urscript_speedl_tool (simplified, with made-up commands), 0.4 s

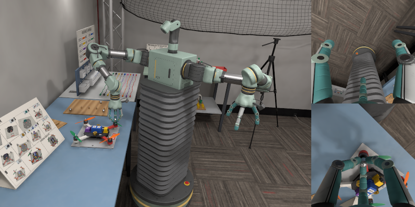R -223 730 1337, 0 100 1, 12 1 -99, 14, tips 0 -14 147, 13 7 146, -13 8 147. L 452 506 982, 0 100 0, -53 0 -85, 142, tips 0 82 147, 71 -41 147, -71 -41 147. Base. Camera 810, 3 41 91, 100 -6 0

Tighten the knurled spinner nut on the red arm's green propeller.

right: speedl(in_tool([0.000, -0.001, 0.000, 0.00, 0.01, 2.21]), a=5)
right: rq_move(255)
right: set_thumb([0.000, 0.000, 0.000])
right: set_index([0.001, 0.001, 0.000])
right: set_middle([-0.001, 0.000, 0.000])
left: speedl(in_tool([0.000, 0.000, 0.000, 0.00, 0.00, 0.00]), a=5)
left: rq_move(0)
left: set_thumb([0.000, 0.000, 0.000])
left: set_index([0.000, 0.000, 0.000])
left: set_middle([0.000, 0.000, 0.000])
set_base([0.000, 0.000, 0.000])
